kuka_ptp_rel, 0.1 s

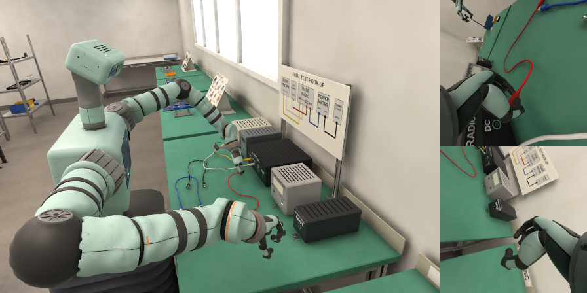R joints 134 114 -147 124 87 -23 -1, 430 -374 1052, 32 -10 -94, 75 63 18, 15, tips 14 20 90, 14 59 91, 5 36 62. L joints 99 54 -138 80 7 39 35, 524 247 891, 23 -1 -97, 4 100 0, 3, tips 16 -27 91, 15 -48 91, 5 -38 53. Torso joints 294. Base. Camera 222 -847 1553, 17 89 -42, 97 -22 -7

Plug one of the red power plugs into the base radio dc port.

R: PTP_REL {A1 0.08, A2 0.25, A3 0.11, A4 0.12, A5 0.06, A6 -0.27, A7 -0.02}
L: PTP_REL {A1 -1.93, A2 -1.83, A3 2.13, A4 -5.61, A5 -3.76, A6 4.10, A7 1.11}
L: GRIP(0.0)
L: SET_thumb({thumb_x -0.7, thumb_y -2.1, thumb_z -1.1})
L: SET_index({index_x 0.7, index_y 1.7, index_z -1.2})
